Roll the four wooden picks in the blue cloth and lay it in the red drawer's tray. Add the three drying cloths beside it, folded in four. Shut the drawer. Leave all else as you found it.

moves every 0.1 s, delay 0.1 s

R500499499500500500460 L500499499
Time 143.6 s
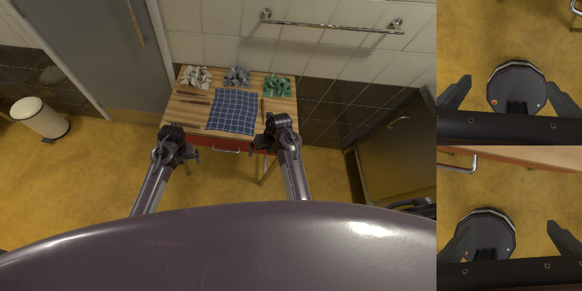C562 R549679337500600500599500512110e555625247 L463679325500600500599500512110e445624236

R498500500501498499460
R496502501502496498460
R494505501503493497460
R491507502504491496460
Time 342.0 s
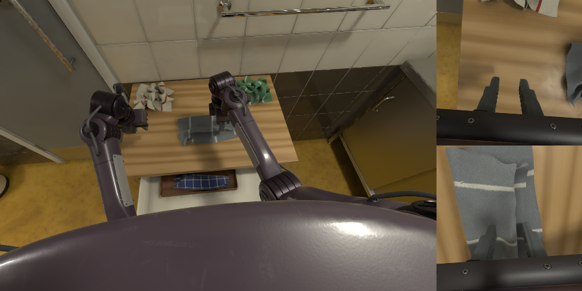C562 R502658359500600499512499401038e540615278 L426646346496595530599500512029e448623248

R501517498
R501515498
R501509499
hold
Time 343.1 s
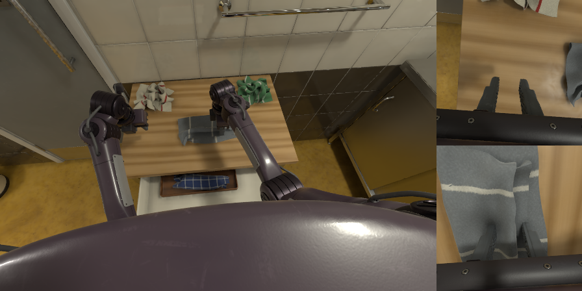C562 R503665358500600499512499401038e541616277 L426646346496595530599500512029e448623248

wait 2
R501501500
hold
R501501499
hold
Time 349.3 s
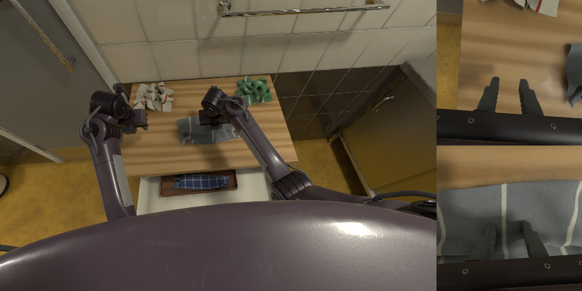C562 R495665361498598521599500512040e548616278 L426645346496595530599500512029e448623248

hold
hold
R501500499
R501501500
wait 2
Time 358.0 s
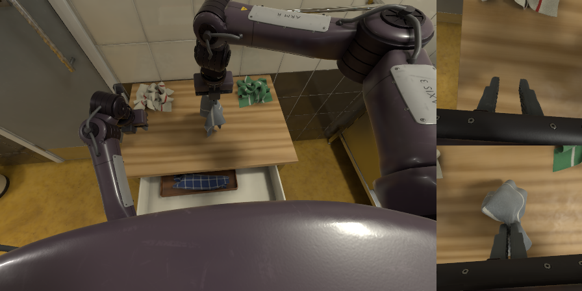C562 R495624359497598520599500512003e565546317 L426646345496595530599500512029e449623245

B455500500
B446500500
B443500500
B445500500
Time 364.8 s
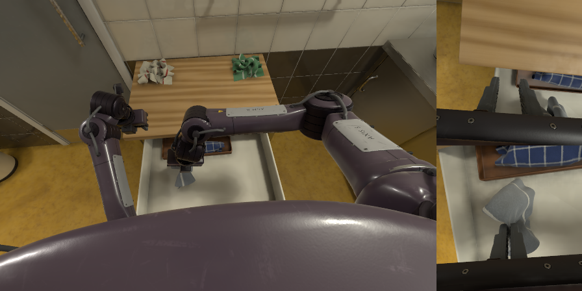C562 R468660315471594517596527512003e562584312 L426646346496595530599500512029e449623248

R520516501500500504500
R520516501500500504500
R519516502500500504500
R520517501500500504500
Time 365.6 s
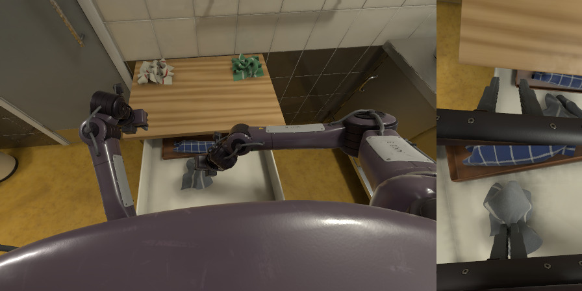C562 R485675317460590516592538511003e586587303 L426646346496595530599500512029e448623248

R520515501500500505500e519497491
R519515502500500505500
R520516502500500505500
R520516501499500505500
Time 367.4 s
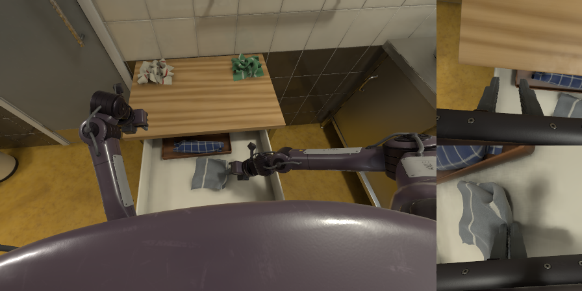C562 R509694320442580514581557510003e603588290 L426646346496595530599500512029e448623248

hold
hold
hold
R500499499500500500517
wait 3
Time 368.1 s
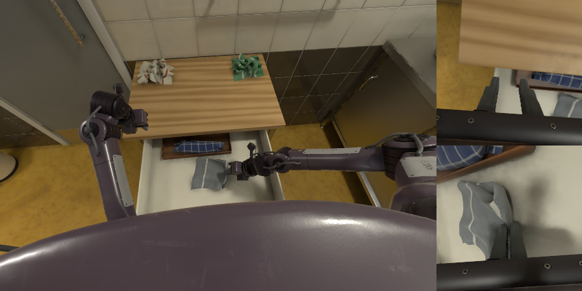C562 R509694320442580514581557510008e602588290 L426646346496595530599500512029e448623248

hold
hold
hold
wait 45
R503496499
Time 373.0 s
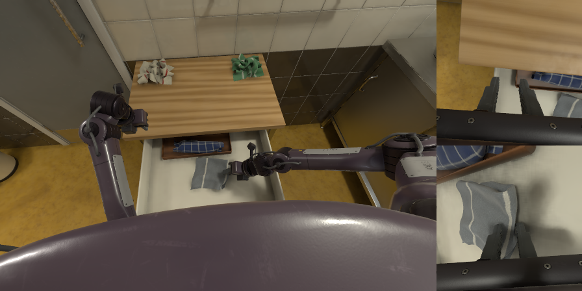C562 R509694320442580514581557510020e602588290 L426646346496595530599500512029e448623248

R508491498e506491501
R512486498
R514482498500500499500
R510477500500500496500
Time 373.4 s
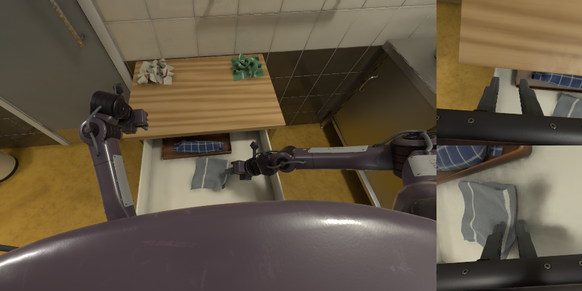C562 R513689319442580514582557510020e607583289 L426646346496595530599500512029e448623248

R503473502501500493500
R499471504501500491500
R498471505501500491500
R499473505501500491500
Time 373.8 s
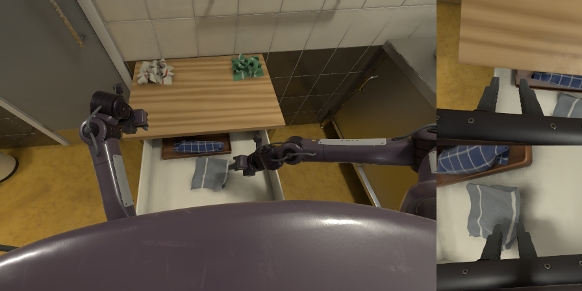C562 R514677321451586515587548511020e609577290 L426646346496595530599500512029e448623248

R499476504500500492500e495489512
R498481502500500494500e495491511
R498486502500500496500e496494508
R499493500
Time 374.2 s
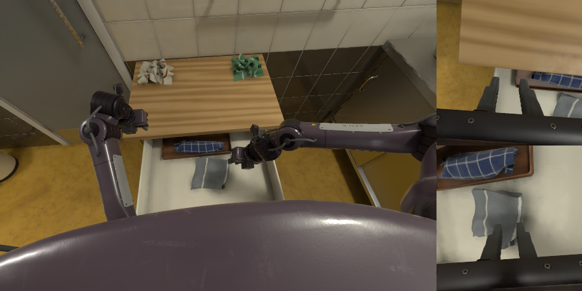C562 R514668323460590516592538511020e608573294 L426646346496595530599500512029e448623248

hold
hold
hold
R500501498503498500500
R501503497506496500500
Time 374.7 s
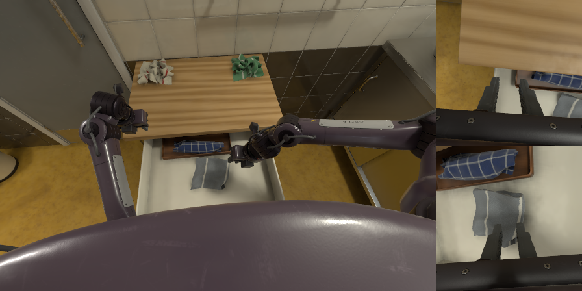C562 R514667323461591516592538511020e608573294 L426646346496595530599500512029e448623248

R502506495508493500500
R503508494510491500500
R503509494512490500500
R503510493513489500500
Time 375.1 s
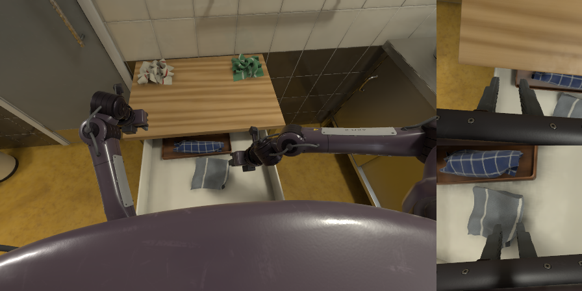C562 R515670321458588524590535527020e611574290 L426646346496595530599500512029e448623248

R503510492513488500500
R504511492514488500500
R504511492514488501500
R504510492514489501500
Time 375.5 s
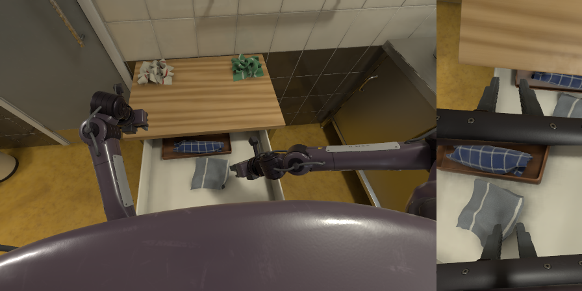C562 R516675318453582533583528549020e613576285 L426646346496595530599500512029e448623248

R503509492514489500500
R503510492514488500500e499506498
R502510492514488500500
R503509492514489500500
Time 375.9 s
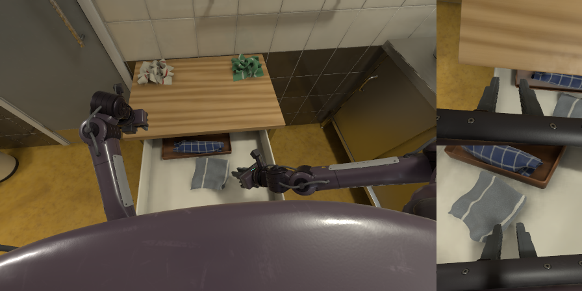C562 R518679315447575539573518566020e614578284 L426646346496595530599500512029e448623249

R503508492512490500500
R502508492511490500500
R501506495509492500500
R501504496506495500500
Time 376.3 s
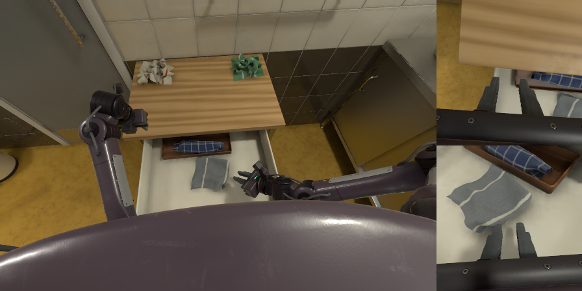C562 R519684312439566544560503580020e613582282 L426645346496595530599500512029e448623249

R501503498
hold
hold
hold
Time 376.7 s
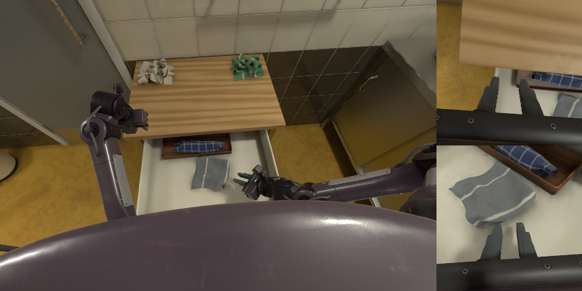C562 R520684311440567543558500581020e613582282 L426646346496595530599500512029e448623249

R499491499
R496483498
R495485499
hold
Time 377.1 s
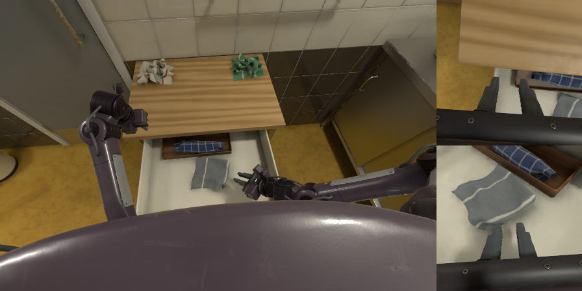C562 R518680311438565544558500582020e614580281 L426645346496595530599500512029e448623249

hold
hold
hold
hold
Le502498505
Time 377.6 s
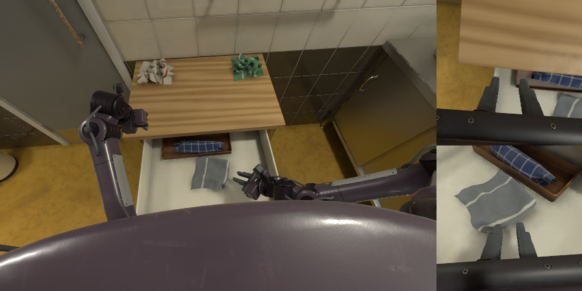C562 R518679311438564544558500582020e614580281 L426646346496595530599500512029e448623249

R500499500500500500516 L500501497500500500507
R499498502497501499500 L503505493501500499500
R499497503494502498500 L507511488501500497500
R498495504491504497500 L511516482502500496500
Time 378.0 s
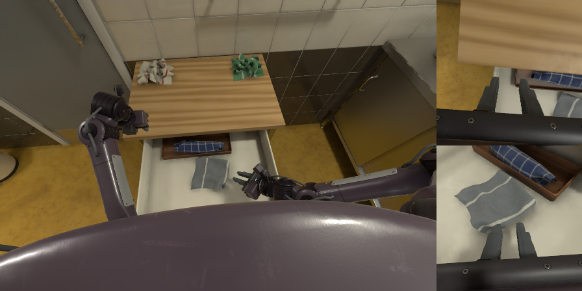C562 R518679312439566543559502581021e614579282 L427647345497595531599499512036e450623246

R498494506488505495500e499489510 L514520477502500495500
R498492508486506495500e498487513 L516523473502500494500
R498492508485506495500 L516526472503500494500
R497491508485506494500 L517527472503500494500
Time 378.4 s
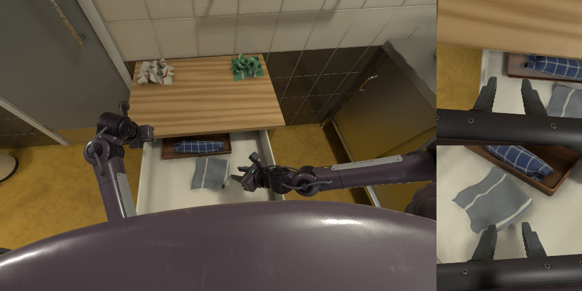C562 R517676315447577534566513574036e614574286 L434657335505594534599491512036e456624232

R497492508485506494500 L520526472502500495500
R497495508485507494500 L524523474501501496500e488497465
R497499508486508493500 L528520477500502498500e476497468
R496503508487509492500 L532518480499502500500e468497472
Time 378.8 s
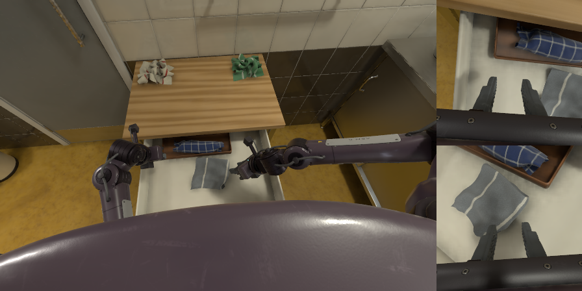C562 R516674319457588520574522563036e609573294 L444668323511592537598484511036e451622216

R495506508488510492500 L534517481499503501500
R495506508488510492500 L535516482498503501500
R495506508488510491500 L536516481498503501500
R496506508488510491500 L536516481498503502500
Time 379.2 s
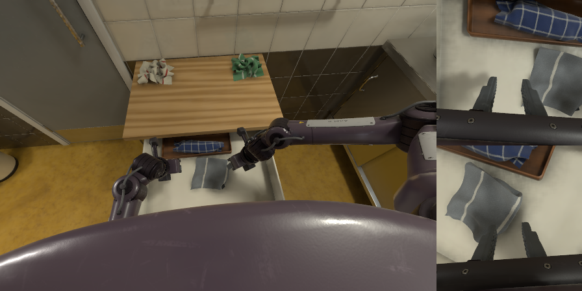C562 R514676323471595509585522547036e598575303 L460676316511594534599486508036e435620209

R495505507488510492500 L535516482498503502500
R495505507489510492500 L537514485499503502500
R496505507489510492500 L539511489499503502500
R495504508488510492500 L540508496498502503500
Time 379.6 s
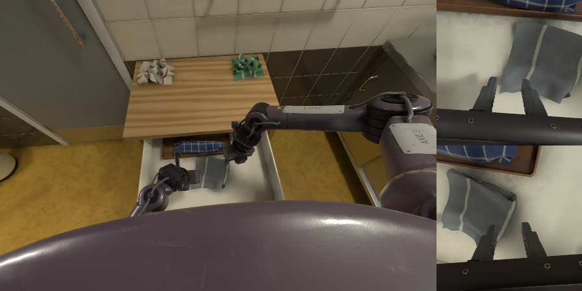C562 R512679327483598495594517529036e585577309 L476683309509595531599490504036e424620216

R495505507488510492500 L542505501497502503500
R495505507489510492500e463502511 L542503503497503504500
R495504507489510492500 L541502503498503504500
R495503507490509493500 L538502503498502503500
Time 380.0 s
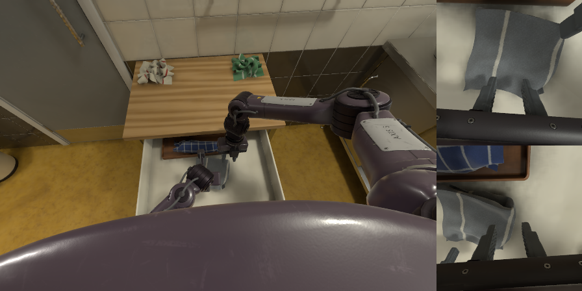C562 R510681330493597479599509511036e569579313 L494685309504596527600496500036e429623233

R496503504491508494500 L532502502498502503500
R497502502493506495500 L525501501
R498501501496504497500e477498502 L517500500500501501500
R499500500 L508500499
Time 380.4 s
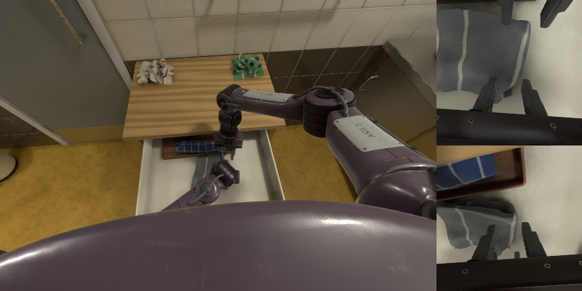C562 R508683332498594467600501499036e556579314 L507686311501597525600500498036e437623241

hold
R500499499500500500500
hold
hold
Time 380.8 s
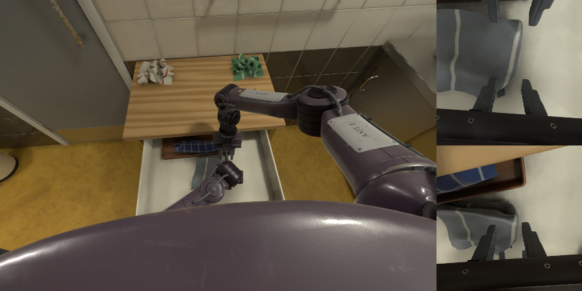C562 R508683333499594466600501498036e556579314 L508687311500597525600500498036e437624242

hold
R500499499
L499499500
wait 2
L499500499
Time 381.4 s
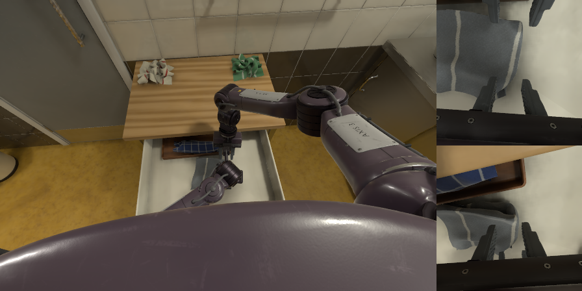C562 R508683333499594466600501498036e556579314 L508686311501597525600500498036e437624242

R500501499 L499501499
R501503499 L500502500500500501500
R501505498500501501500 L500503500
R501505498 L500504500500500501500
